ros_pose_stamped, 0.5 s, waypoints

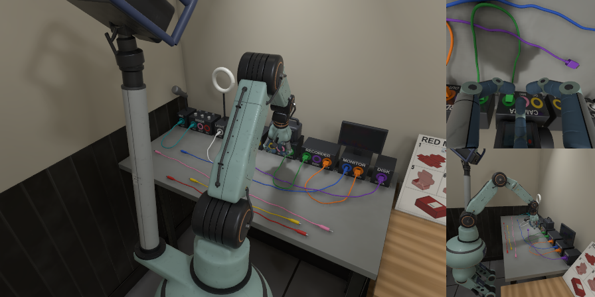R 544 81 97, 16 7 -98, 34 93 12, 21, tips 0 -19 133, 16 9 132, -16 9 133. Base. Camera -437 -279 786, 70 46 -54, 52 -85 -4
pose: {position: {x: 0.5441, y: 0.0810, z: 0.0966}, orientation: {x: 0.178, y: 0.980, z: 0.049, w: 0.074}}
gripper: {position: 0.0212}
thumb: {thumb_x: 0.0000, thumb_y: -0.0187, thumb_z: 0.1325}
index: {index_x: 0.0161, index_y: 0.0091, index_z: 0.1325}
middle: {middle_x: -0.0162, middle_y: 0.0092, middle_z: 0.1326}
base: {forward: 0.0000, left: 0.0000, turn_left: 0.000}

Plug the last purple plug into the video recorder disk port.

pose: {position: {x: 0.5254, y: 0.2111, z: 0.0707}, orientation: {x: -0.112, y: 0.994, z: 0.014, w: 0.009}}
thumb: {thumb_x: 0.0000, thumb_y: -0.0190, thumb_z: 0.1328}
index: {index_x: 0.0158, index_y: 0.0097, index_z: 0.1328}
middle: {middle_x: -0.0161, middle_y: 0.0090, middle_z: 0.1327}
